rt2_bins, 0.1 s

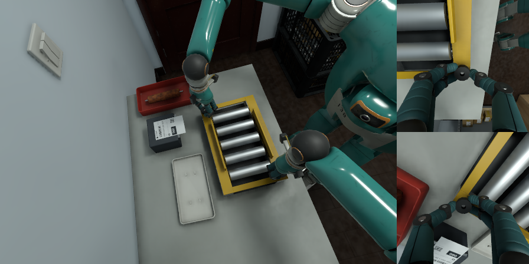R 479 -344 872, -1 0 -100, -30 95 0, 19, tips 0 -19 145, 12 17 146, -12 18 146. L 398 1 875, 0 1 -100, -92 39 0, 19, tips 0 19 145, 12 -17 146, -12 -17 146. Base. Camera 634 30 1547, -12 -41 -90, -84 52 -13

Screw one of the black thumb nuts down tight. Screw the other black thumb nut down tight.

0 128 128 128 127 128 86 247 128 126 129 128 130 128 128 130 129 128 128 128 128 128 87 246 128 131 129 128 126 129 128 126 129 128 128 128
